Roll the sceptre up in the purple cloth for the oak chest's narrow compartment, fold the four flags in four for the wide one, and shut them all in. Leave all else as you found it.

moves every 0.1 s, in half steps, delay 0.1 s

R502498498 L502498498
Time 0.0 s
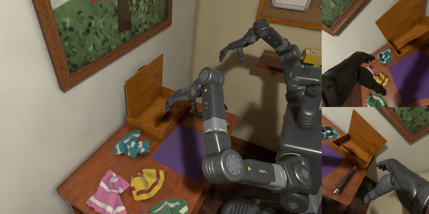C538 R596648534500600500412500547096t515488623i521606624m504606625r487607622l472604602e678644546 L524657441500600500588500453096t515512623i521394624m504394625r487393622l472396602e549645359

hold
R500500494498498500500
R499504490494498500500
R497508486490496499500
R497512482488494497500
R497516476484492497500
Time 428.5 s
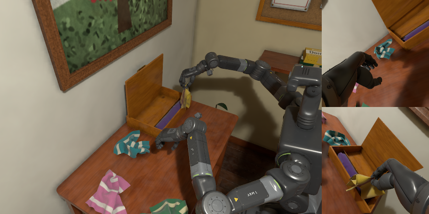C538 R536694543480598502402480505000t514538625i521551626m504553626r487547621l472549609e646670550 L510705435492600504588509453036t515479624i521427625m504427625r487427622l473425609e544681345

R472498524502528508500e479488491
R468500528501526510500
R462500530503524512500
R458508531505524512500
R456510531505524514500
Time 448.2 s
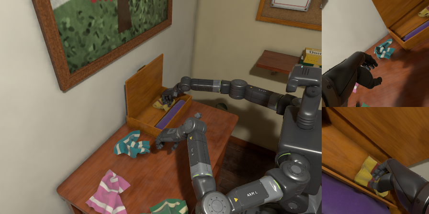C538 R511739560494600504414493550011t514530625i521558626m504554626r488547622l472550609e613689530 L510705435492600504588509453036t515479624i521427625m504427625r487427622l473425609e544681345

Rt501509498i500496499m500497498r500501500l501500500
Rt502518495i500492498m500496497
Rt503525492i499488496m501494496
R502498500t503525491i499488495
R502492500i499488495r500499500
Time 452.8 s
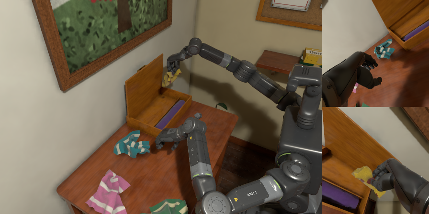C538 R519676556493600505414491550001t516537624i522555626m503552626r488548622l473549609e615658528 L510705435492600504588509453036t515479624i521427625m504427625r487427622l473425609e544681345

R517478491498500498500
R510488497
hold
hold
hold
hold
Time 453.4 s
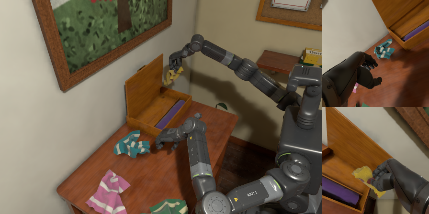C538 R521672555494600504414493550001t516537624i522555626m503552626r488548622l473549609e617656528 L510705435492600504588509453036t515479624i521427625m504427625r487427622l473425609e544681345

R512508493500498500500e517500517
R525520486e534512536
R539532480
R548538473498498500500
R552548471498496498500
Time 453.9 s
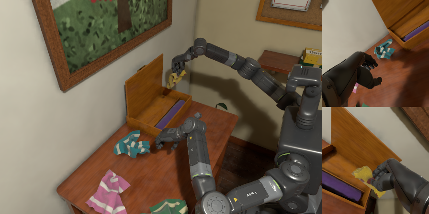C538 R526677551494600504413493549001t516537624i522555626m503552626r488548622l473549609e623658535 L510705435492600504588509453036t515479624i521427625m504427625r487427622l473425609e544681345

R550548471
R548548469498498498500
R546548471498498498500
R544552473e541522525
R542556473
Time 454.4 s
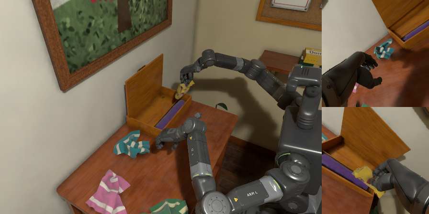C538 R539691544495600503412494547001t516537624i522555626m503552626r488548622l473549609e636666546 L510705435492600504588509453036t515479624i521427625m504427625r487427622l473425609e544681345

R540556472
R538558474
R536558476
R536558476
R529548480
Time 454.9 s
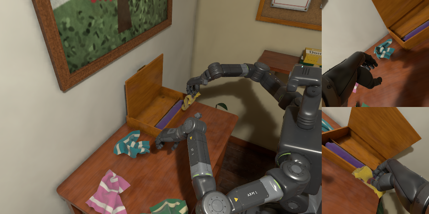C538 R548706537495600503412494547001t516537624i522555626m503552626r488548622l473549609e646673551 L510705435492600504588509453036t515479624i521427625m504427625r487427622l473425609e544681345

R521532485
R512514493
hold
hold
R500498498
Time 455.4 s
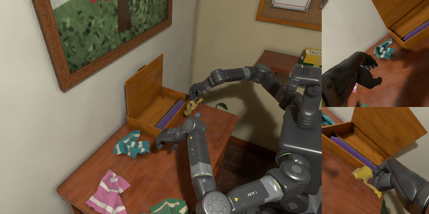C538 R552713535495600503412494547001t516537624i522555626m503552626r488548622l473549609e649677552 L510705435492600504588509453036t515479624i521427625m504427625r487427622l473425609e544681345

hold
R502502498e500496500
R506510498e506500502
R508522496500498502500e508508502
R508530495
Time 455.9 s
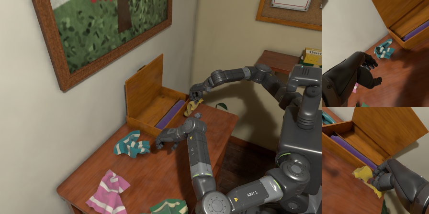C538 R553715534495600503412494547001t516537624i522555626m503552626r488548622l473549609e649676552 L510705435492600504588509453036t515479624i521427625m504427625r487427622l473425609e544681345

R510536495502500502500
R512536495502500504500
R514534493502500504500
R517532491
R521530489502500504500
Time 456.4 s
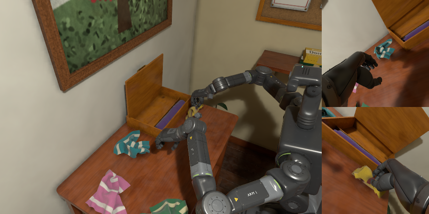C538 R555724533492600504412491546001t516537624i522555626m503552626r488548622l473549609e653681553 L510705435492600504588509453036t515479624i521427625m504427625r487427622l473425609e544681345

R527526486502500504500
R531522484502500504500
R531520484504500504500
R531520484
R531520484
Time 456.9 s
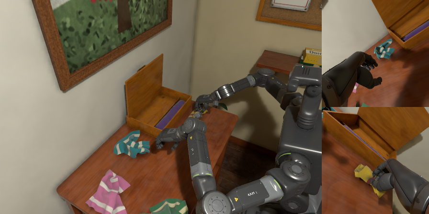C538 R562731529489599506412487546001t516537624i522555626m503552626r488548622l473549609e658685555 L510705435492600504588509453036t515479624i521427625m504427625r487427622l473425609e544681345

R531520484e516502503
R529518484
R529516484498500498500
R531518484
R529520484496500494500
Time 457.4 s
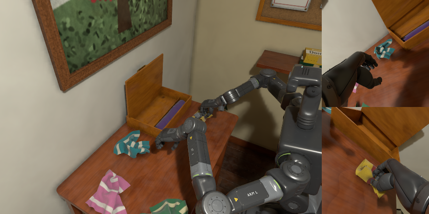C538 R570737525490599506412488546001t516537624i522555626m503552626r488548622l473549609e662686555 L510705435492600504588509453036t515479624i521427625m504427625r487427622l473425609e544681345

R529520486495500492500
R523518487495500490500
R519514491496500492500
R512508493498500494500
R508508496498500496500
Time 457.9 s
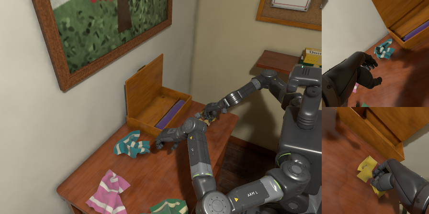C538 R575741522495600503412495546002t516537624i522555626m503552626r488548622l473549609e664688555 L510705435492600504588509453036t515479624i521427625m504427625r487427622l473425609e544681345

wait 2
L502498500
Rt501516494i498492497m501496498r499503500l499504501
Rt499501498i499504499m501508499r499511501l498512501
Rt499486500i499516500m501519500r499522502l499524501
Rt499482501i500518500m500522500r499524501l500523500
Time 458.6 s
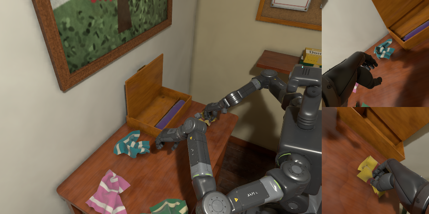C538 R576741522496600502412496547003t516537624i521556626m504554626r487551622l472553610e664688555 L510705435492600504588509453036t515479624i521427625m504427625r487427622l473425609e544681345

Rt499480501i500517500m500516500r501516499l501513499
Rt499485500i500512499m500511499r501508498l502506498
Rt500489500i500503500m500504500l501503499
Rt500493500i500498500m500501500
Rt500503500i500500501r500498500l500499500
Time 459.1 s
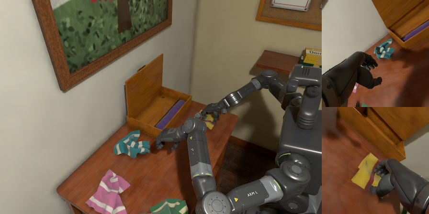C538 R576742522497600502412497547046t515516624i521578625m504577625r487574622l473575609e664688555 L510705435492600504588509453036t515479624i521427625m504427625r487427622l473425609e544681345

R502498498t501514499i500497500m500498500
Rt502523497i500494499m500496499
Rt502525495i500490498m500495499
Rt501515497m500495499r500498500l500498500
R502496498t500503500i500497500r500496500l500497500
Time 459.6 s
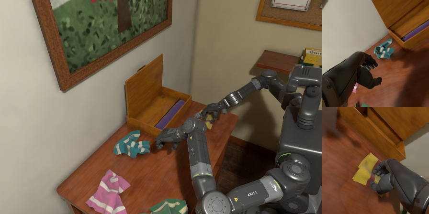C538 R576742522497600502412497547022t516535621i521570624m504573624r487572622l473574609e664688555 L510705435492600504588509453036t515479624i521427625m504427625r487427622l473425609e544681345

R502494498t499495502i500500501m500498500r500495500l500496500
Rt499493503i500501501m500499501r500496500l500496500
Rt499494502r500497500
Rt500496502r500498500l500497500
Rt500491501m500499500r500501500l500501500
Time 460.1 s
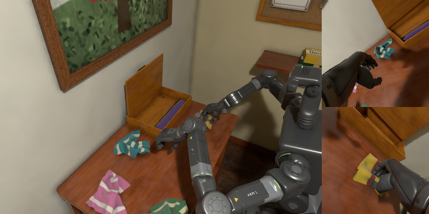C538 R576741522497600502412497547020t515534623i521568625m504569625r487567622l472569609e664688555 L510705435492600504588509453036t515479624i521427625m504427625r487427622l473425609e544681345

Rt500487501i500506500m500505500r500508500l500508500
R502496498
hold
hold
Rr500501500
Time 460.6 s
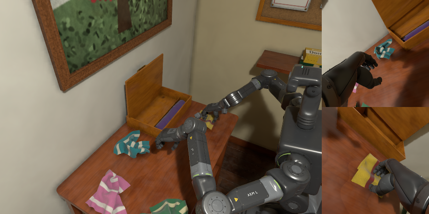C538 R576741522497600502412496546038t515521624i521574625m504574625r487574622l472576609e664688555 L510705435492600504588509453036t515479624i521427625m504427625r487427622l473425609e544681345

hold
R500490500
R500480500
R496468502
R492458505500502500500
R479462513500506500500
